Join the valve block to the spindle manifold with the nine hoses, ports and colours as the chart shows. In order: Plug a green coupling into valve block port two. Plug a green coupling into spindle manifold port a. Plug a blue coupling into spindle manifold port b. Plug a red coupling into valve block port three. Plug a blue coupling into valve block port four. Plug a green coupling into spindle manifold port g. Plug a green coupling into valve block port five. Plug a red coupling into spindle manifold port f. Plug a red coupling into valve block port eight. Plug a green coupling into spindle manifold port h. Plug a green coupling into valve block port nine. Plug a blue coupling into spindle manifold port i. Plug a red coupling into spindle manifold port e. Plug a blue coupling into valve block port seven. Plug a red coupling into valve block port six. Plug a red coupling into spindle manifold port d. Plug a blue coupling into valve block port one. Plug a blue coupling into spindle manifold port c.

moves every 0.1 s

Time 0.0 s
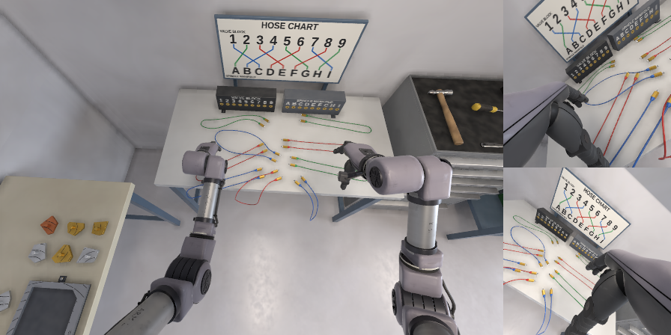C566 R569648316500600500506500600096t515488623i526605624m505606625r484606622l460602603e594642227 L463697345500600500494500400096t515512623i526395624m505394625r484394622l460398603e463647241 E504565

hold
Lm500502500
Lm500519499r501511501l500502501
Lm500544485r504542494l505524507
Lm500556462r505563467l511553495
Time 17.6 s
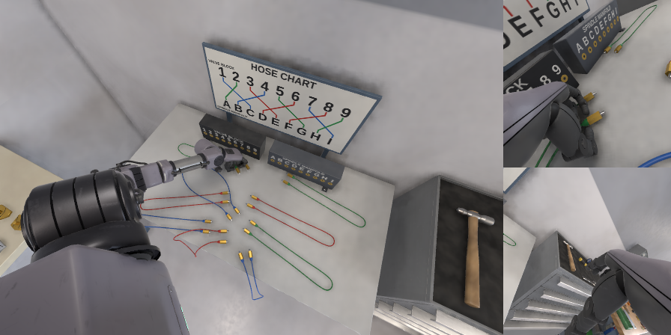C563 R591652192550586508567456559096t515488623i526605624m505606625r484606622l460602603e486649136 L483726365506599489412500453011t515472609i523435609m505457574r489460566l473462559e413637308 E562562

L500502500
Lt500499500i500501500
Lt500496500i500504500
hold
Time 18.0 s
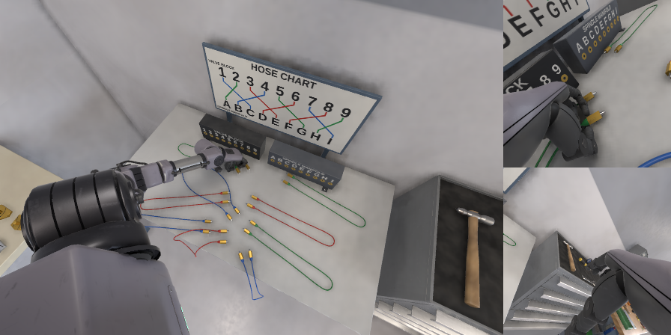C563 R591652192550586508567456559096t515488623i526605624m505606625r484606622l460602603e486649136 L483727365506599489412500453009t516471608i522437609m505457574r489460566l473462559e413637308 E562562

Li500504500
Lt500498500i500504500
Li500504500
Lt500498501i500504501
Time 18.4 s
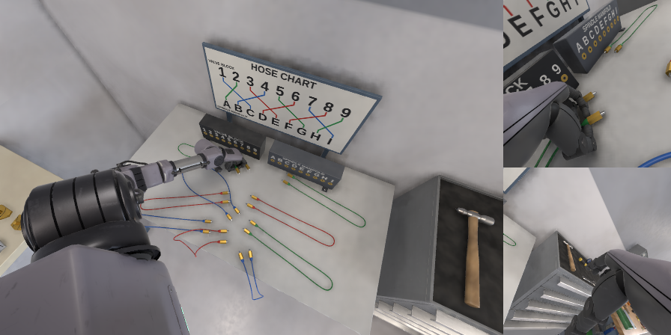C563 R591652192550586508567456559096t515488623i526605624m505606625r484606622l460602603e486649136 L483727366506599489412500453004t516468608i522442609m505457574r489460566l473462559e413637308 E562562

Lt500497501i500504501
Lt500499500i500501499
Lt500496498i500504497m500500498r500499498l500500498
Lt501492496i500507495m500500497r500500497
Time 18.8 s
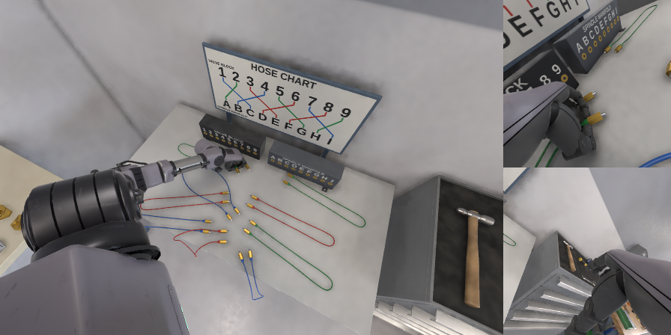C563 R591652192550586508567456559096t515488623i526605624m505606625r484606622l460602603e486649136 L483727365506599489412500453001t516467607i522444609m505456573r489460565l473462558e413637308 E562562

Lm500500497r500500497l500500497
Li500507497m500500497r500500497
Lt501496499i500504499m500500497r500500497l500500498
Lt501497500i500502500m500500497r500500497l500500498
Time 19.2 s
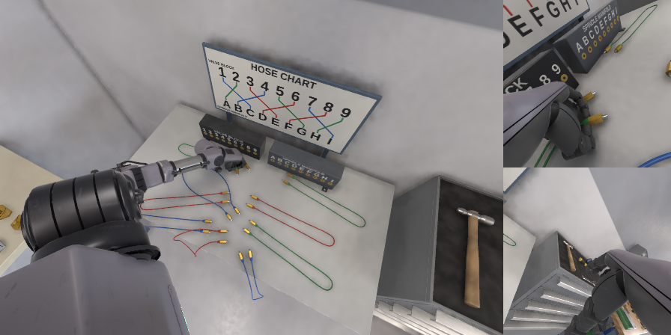C563 R591652192550586508567456559096t515488623i526605624m505606625r484606622l460602603e486649136 L483727365506599489412500453000t516466607i522445609m505456569r489460561l473462556e413637308 E562562

L500499500i500503499m500500497r500500497l500500498
L500497500t501495499i500504498m500500497r500499497l500500498
L500492500t501496498i500503498m500500497l500499498
L499487500m500500497r500499498l500499498
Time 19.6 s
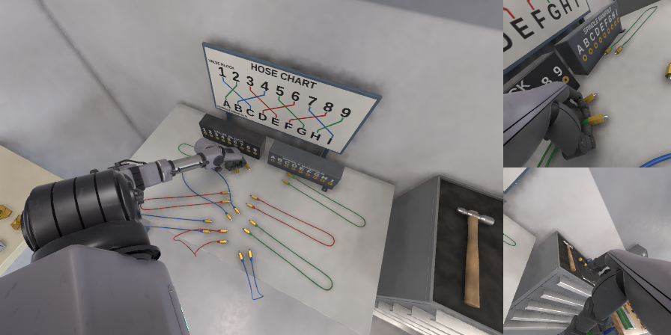C563 R591652192550586508567456559096t515488623i526605624m505606625r484606622l460602603e486649136 L483725365506599490412500453000t516466608i522444609m505456565r488459558l473462553e412637308 E562562

L496481500m500499498r500499498
L491477500i500503499r500499499l500499499
L482476499t500497499m500499499
L475476498i500504498r500499500l500499499
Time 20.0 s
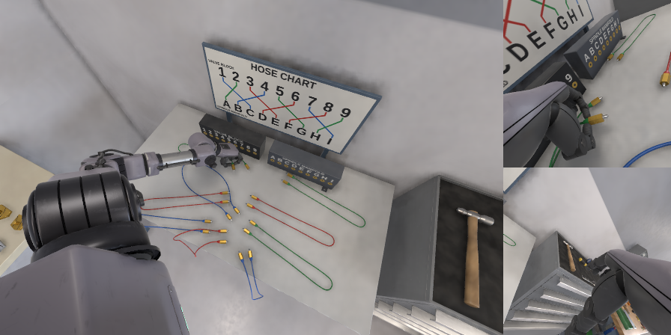C563 R591652192550586509567455559096t515488623i526605624m505606625r484606622l460602603e486649136 L478715365506599490412500453001t515466607i522444609m505455564r488458557l472461552e403629312 E562562

L476481498
L483487498t501496498i500505497
L493495499499500500500t502494498i500505497r500500499
L498498499t501497499i500503499
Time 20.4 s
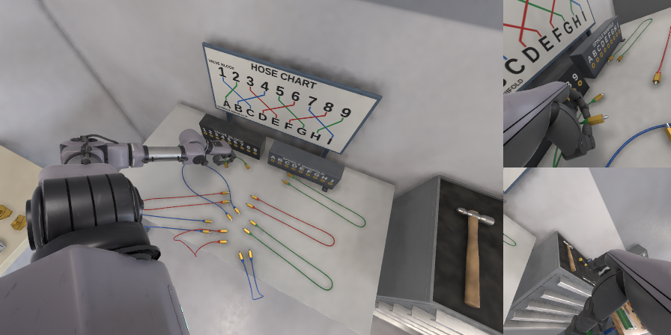C563 R591652192550586508567456559096t515488623i526605624m505606625r484606622l460602603e486648136 L472711365506599489412500453001t515465608i522444609m505455563r488457556l472460551e396617316 E562562

hold
hold
Lr500500501
Lt501496499i500505498
L499500501
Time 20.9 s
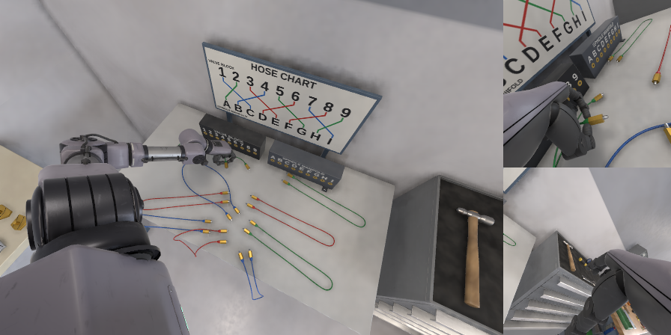C563 R591652192550586508567456559096t515488623i526605624m505606625r484606622l460602603e486649136 L472711365506599489412500453001t515466608i522444609m505455563r488457556l472460551e395617317 E562562

hold
hold
hold
L497500501497497501500t502494497
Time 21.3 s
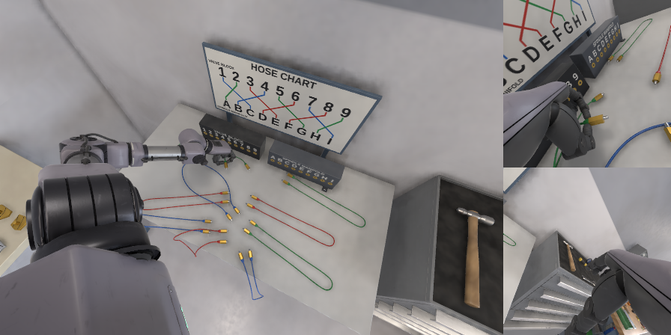C563 R591652192550586508567456559096t515488623i526605624m505606625r484606622l460602603e486649136 L472711365506599489412500453001t515466608i522445609m505455563r488457557l472460551e395617317 E562562

L495500502494492502500t502493497i500505497
L490499503489485503500i500506497r500500499
L487498503484479504500
L483496504481473506500m500500499
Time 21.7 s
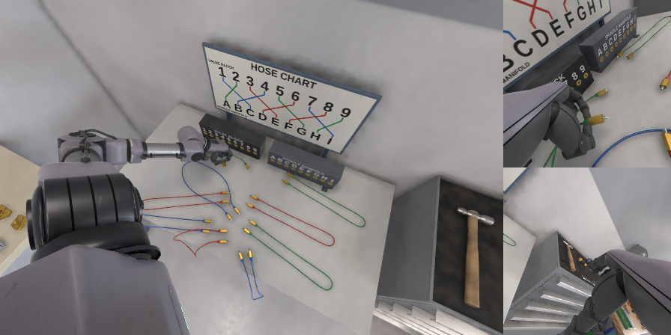C563 R591652192550586508567456559096t515488623i526605624m505606625r484606622l460602603e486649136 L468710365505597475423488437000t515465608i522445609m505455563r488457556l472460551e395614319 E562562

L481495505480469507500
L480494504481468508500
L481493504483468508500
L480494503485466508500
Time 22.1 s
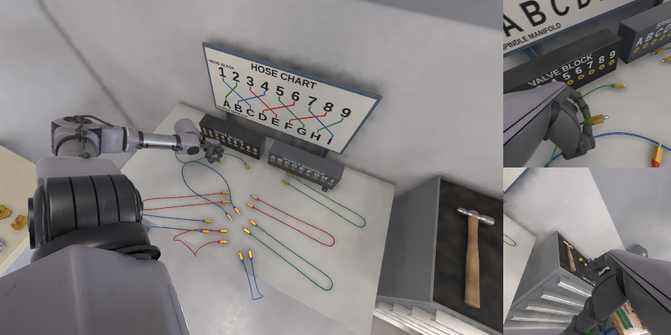C563 R591652192550586508567456559096t515488623i526605624m505606625r484606622l460602603e486649136 L461708366511588454459462417000t515465608i522445609m505455562r488457556l472460551e395606325 E562562

L479495503486464509500t502492497i500508496
L478497502488462510500t502490496i499509495
L480499502490462511500t502489495i499510494
L479502501492461511500t502488494i499511493
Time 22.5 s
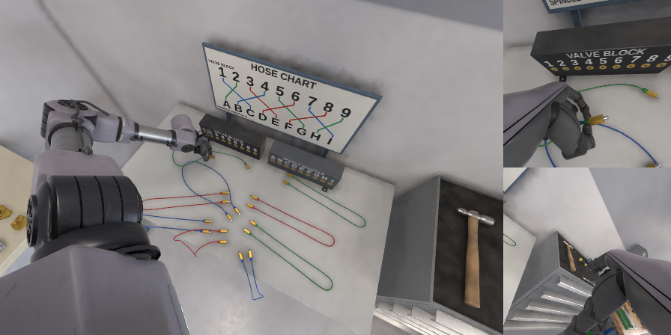C563 R591652192550586508567456559096t515488623i526605624m505606625r484606622l460602603e486649136 L453706367524582449504447416000t515465608i522445609m505455562r488457556l472460551e395599329 E562562

L479503500495461511500t503487493i499513492
L480504500497462511500t503486493
L480505500499462511500l500499499
L481505499501463511500
